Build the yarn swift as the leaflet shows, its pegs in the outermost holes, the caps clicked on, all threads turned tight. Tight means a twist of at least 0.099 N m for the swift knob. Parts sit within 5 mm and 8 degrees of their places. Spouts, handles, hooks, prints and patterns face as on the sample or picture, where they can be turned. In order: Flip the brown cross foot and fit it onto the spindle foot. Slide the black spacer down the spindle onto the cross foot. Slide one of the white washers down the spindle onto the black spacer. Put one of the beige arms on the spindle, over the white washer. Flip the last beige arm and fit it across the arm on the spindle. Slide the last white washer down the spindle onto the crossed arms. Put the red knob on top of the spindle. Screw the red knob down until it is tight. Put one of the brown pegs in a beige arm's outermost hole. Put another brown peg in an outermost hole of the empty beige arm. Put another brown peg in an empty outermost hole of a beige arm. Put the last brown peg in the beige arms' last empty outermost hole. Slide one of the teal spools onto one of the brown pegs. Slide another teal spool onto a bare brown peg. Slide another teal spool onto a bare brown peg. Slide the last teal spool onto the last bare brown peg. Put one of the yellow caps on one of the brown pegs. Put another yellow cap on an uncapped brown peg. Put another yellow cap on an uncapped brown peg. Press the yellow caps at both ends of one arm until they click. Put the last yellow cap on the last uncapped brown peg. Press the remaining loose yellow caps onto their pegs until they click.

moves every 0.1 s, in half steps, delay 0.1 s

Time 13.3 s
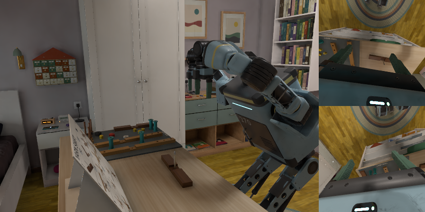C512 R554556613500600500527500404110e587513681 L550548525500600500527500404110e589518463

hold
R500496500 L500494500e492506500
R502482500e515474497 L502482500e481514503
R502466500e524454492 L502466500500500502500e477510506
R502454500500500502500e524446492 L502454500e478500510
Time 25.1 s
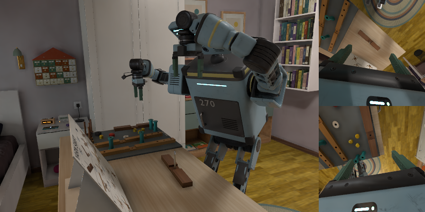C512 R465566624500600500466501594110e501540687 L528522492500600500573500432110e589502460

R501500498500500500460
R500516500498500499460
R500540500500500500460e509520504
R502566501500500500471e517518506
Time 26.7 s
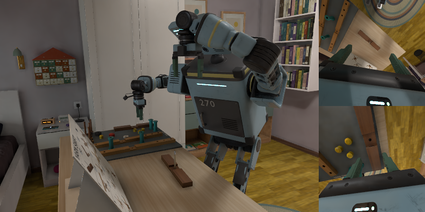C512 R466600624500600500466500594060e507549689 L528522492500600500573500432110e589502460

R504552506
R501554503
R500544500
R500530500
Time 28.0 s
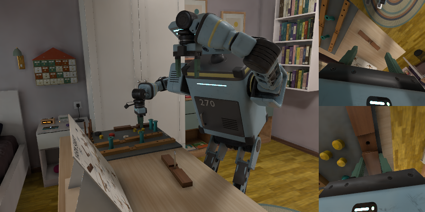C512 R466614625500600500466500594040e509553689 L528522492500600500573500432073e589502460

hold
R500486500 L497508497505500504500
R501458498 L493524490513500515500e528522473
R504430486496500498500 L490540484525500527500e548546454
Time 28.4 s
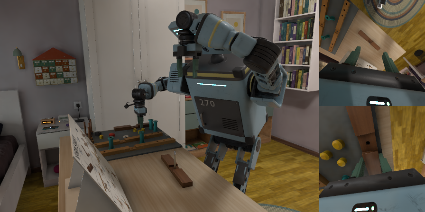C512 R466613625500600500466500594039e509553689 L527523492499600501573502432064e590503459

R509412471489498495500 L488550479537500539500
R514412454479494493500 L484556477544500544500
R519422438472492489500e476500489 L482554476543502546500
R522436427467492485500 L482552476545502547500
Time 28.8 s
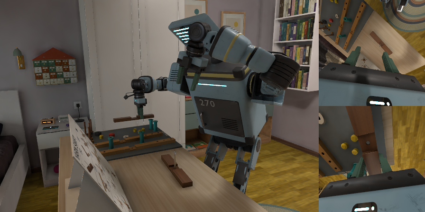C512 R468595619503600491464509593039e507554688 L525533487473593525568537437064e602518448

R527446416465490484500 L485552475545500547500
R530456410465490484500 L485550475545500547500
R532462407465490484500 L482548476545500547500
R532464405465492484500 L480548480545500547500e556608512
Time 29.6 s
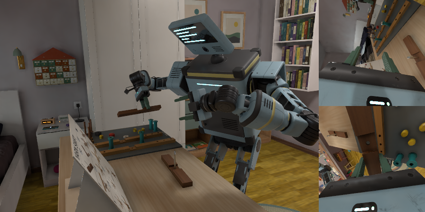C512 R482575581529580448461559570039e491552679 L516554479431528567520596481064e627565446

R541474409465490480500e457472469 L490508508
R542474407467492481500
R544478408468492479500
R546476409466490478500
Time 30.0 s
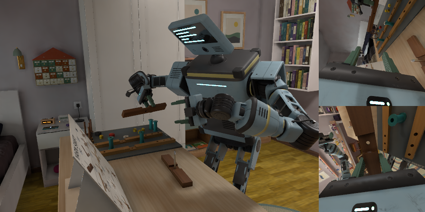C512 R490569561544561434467579551039e481546673 L513557481430524567518597483064e625569447

R546478413469490477500
R548480414469492477500
R545484415469492477500
R544486417471494478500
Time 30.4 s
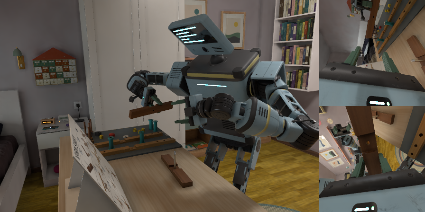C512 R501564542558536427478593529039e469536659 L513556481430525567518597483064e625568447

R545488421472494479500
R546490424472492479500
R546490422471492476500e465544398
R548490419472492474500e471540386
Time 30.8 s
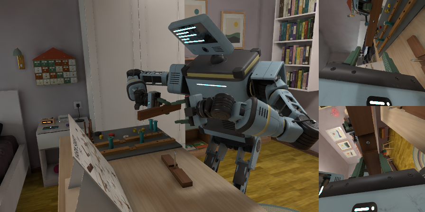C512 R510561525566511426493599508039e458535639 L513556481430525567518597483064e625568447

R547490420472494474500e480526379
R544490428475494478500e491518379
R534492441480496482500e498506398
R524498458488496488500e503506427
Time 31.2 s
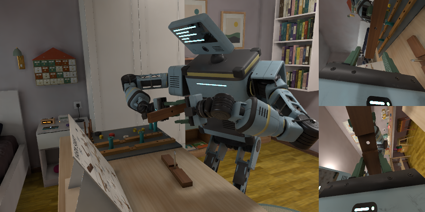C512 R521558508570484431511599489039e454541614 L513556481430525567518597483064e625568447

R512496479494498495500e503500460
R504498495
hold
hold
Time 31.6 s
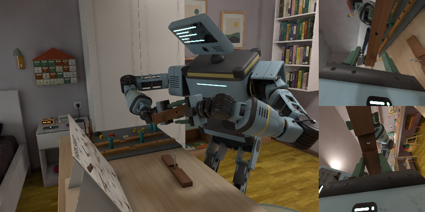C512 R524558502570476433517597484039e454541603 L513557481430525567518597483064e625568447

hold
L499502502
L490510513503498499500
L480516524504496495500
R500500500 L476516529
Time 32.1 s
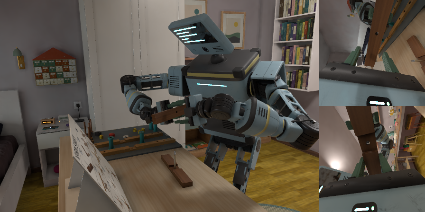C512 R524558503570476433517597484039e454541604 L512558483430524567519597484064e623569447

L475512526
L477508522
L482506516
L490502508
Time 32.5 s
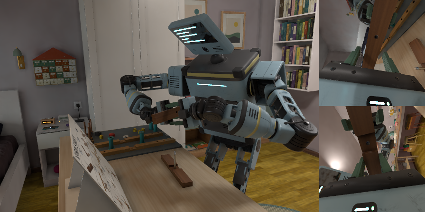C512 R524558503570476433517597484039e454541604 L508560488430525566520597485064e620570448

R500500500498500499500
hold
hold
L500500500502500501467
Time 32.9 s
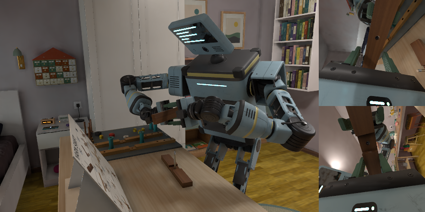C512 R524558503570476433517597483039e454542603 L506560489429525566520597485064e618570448

hold
L500502500500500500500
hold
hold
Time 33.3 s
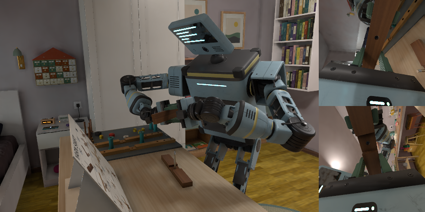C512 R524558503570476433517597483039e454542604 L506560489429524567520597486040e618570449

hold
R500500500502500501524
hold
hold
hold
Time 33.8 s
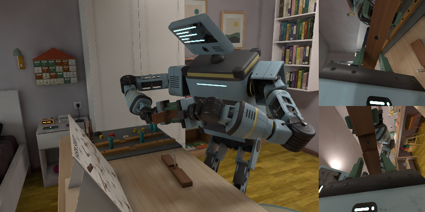C512 R524558503570476433517597483059e454541604 L506561489429524567520597485040e618571449

R492504507
R476508524e499480517
R459514541e497462530
R445518554e499452535
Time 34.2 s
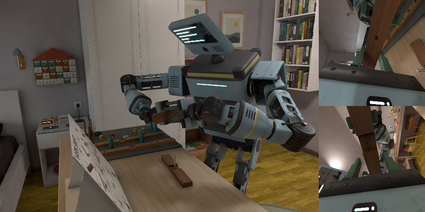C512 R522559505570476433517597484063e454540606 L506561489429524567520597485040e618570449

R445518554e501462536
R457514542501500498500e502482529
R474508523e501498522 L499504497497502497500
R490504508e500502509 L500514491492504490500
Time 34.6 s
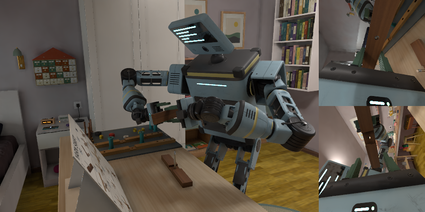C512 R511562515570476433517597483063e454532613 L506560489429524566520597485040e618570449

L498520486485508484500
L499526484479512479500
L499528484475514478500
L499528482473514477500
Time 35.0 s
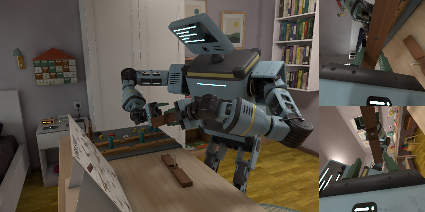C512 R510563516570476433518597484063e454532615 L506565486437539567528592474040e615566447

L500530480471516476500
L500528480471516476500
L498528479471514478500
L499528478470514480500
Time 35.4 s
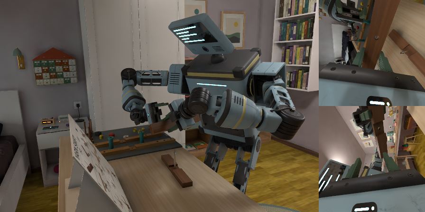C512 R510563516570476433518597484063e454532615 L506571482453562563539578452040e606557447

L501528478469514481500
L499526478469514481500
L499526478469514481500e463460509
L499524478469514481500
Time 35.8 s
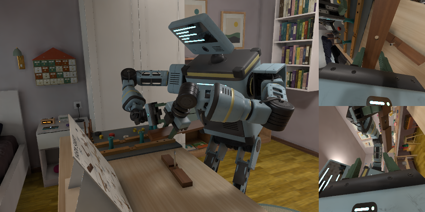C512 R510563516570476433518597484063e454532615 L506577477470581551543559432040e598550448

L500524476468514483500
L500526476467514485500
L499526478467514485500
L499526478467514485500
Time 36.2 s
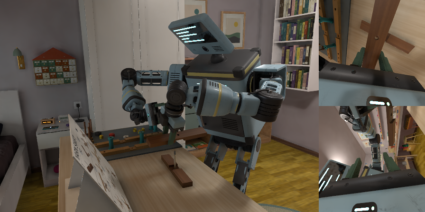C512 R510563516570476433518597484063e454532615 L506583472485594532541535416040e590543451

L499524478466514487500
L499524478467514490500
L499526482471512491500
L497530488481508494500
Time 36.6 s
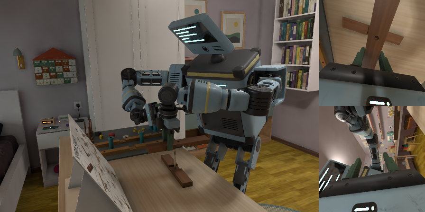C512 R510563516570476433518597484063e454532615 L505588467497600509533509406040e584539454

L497524492491504496500
L499512497498502499500
hold
hold
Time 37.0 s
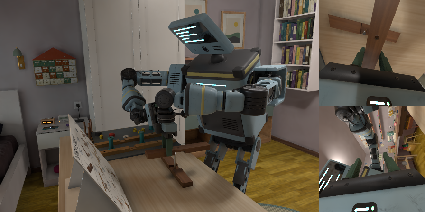C512 R509563516570476433518597484063e454532615 L505593465500600500529500404040e582540456

hold
hold
L494506519500498500500
L487512538
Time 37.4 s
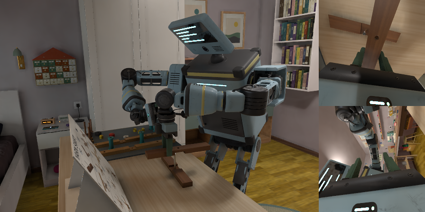C512 R510563516570476433518597484063e454532615 L505593466500600500529500404040e582540456

L487514538
L491510524
L495508511
L497506503
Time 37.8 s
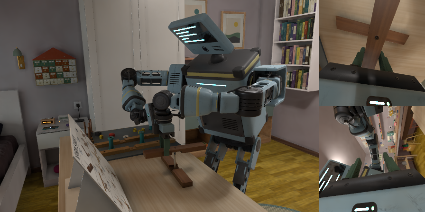C512 R509563516570476433518597484063e454532615 L502596473500600500530500405040e579541458

L498508499500498500500
L498508499
L500510500
L500510500
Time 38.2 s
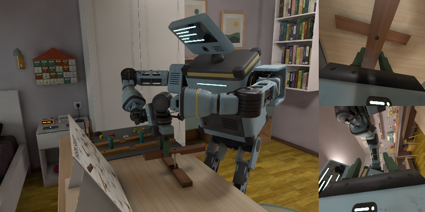C512 R510563516570476433518597484063e454532615 L502598473500600500531500405040e578542458

hold
hold
hold
L502502501501500498500
L502506501
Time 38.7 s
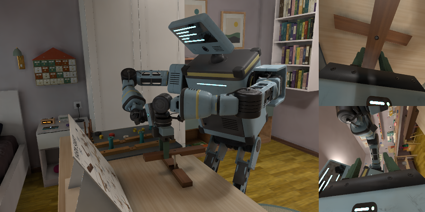C512 R510563516570476433518597484063e454532615 L502599473500600500531500405040e578543458

L501508503501502498500
L499510502
L500510500
L501510498
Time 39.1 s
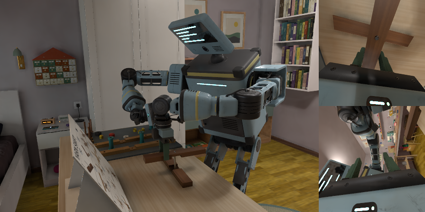C512 R510563516570476433518597484063e454532615 L502601473501600500530500405040e578544459

L501514498
L500500500500500500500
hold
hold
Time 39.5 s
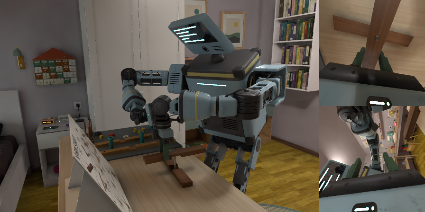C512 R509563516570476433518597484063e454532615 L502601473502600501530500405040e577544459

hold
hold
hold
L500500496498496499500
hold
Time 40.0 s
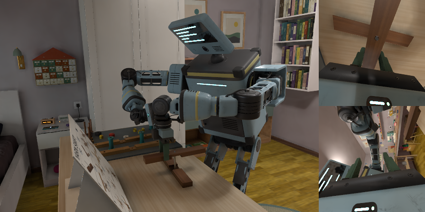C512 R510563516570476433518597484063e454532615 L502601473501600500530500405040e578544459

L501498498500496500500
L503498499
L504500502500502500500
L502500505500506500500
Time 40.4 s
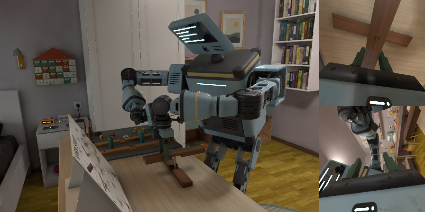C512 R510563516570476433518597484063e454532615 L502601472501600500532500405040e578544459

L499500506500506500500
L498500505501506498500
L497500503
L497500501500500500500
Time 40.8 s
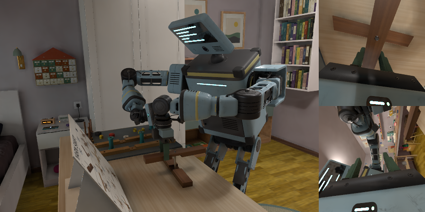C512 R510563516570476433518597484063e454532615 L502601473501600500528500404040e578544459

L499498497
L500498496500496500500
L500498496500494500500
L503500497500494500500
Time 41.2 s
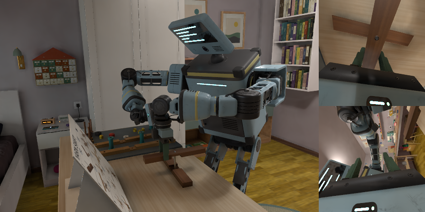C512 R510563516570476433518597484063e454532615 L502601473501600500529500404040e577544459

L503500499500496500500
hold
hold
L500502500
L500506500
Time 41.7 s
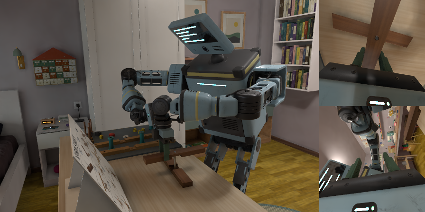C512 R510563516570476433518597484063e454532615 L502601473501600500532500405040e578544459

L500510500
L500510500
L500512500
L500512500
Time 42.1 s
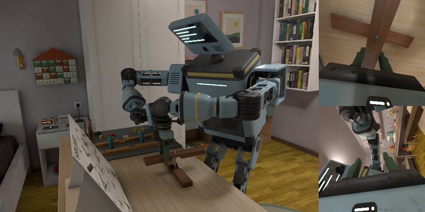C512 R510563516570476433518597484063e454532615 L502603473501600500532500405040e578545459

L500512500
L500510500
L499510502
L499510502499502502500
